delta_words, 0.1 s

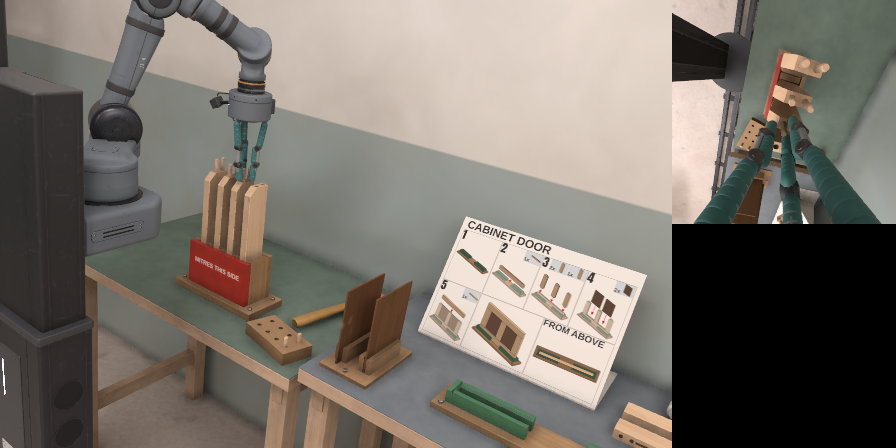R -167 445 1492, 0 100 1, -38 -1 92, 22. Base. Camera 1503, 4 34 94, 99 -12 0

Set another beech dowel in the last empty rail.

R right 3 up 21 near 3 tipaway 0 B500500500
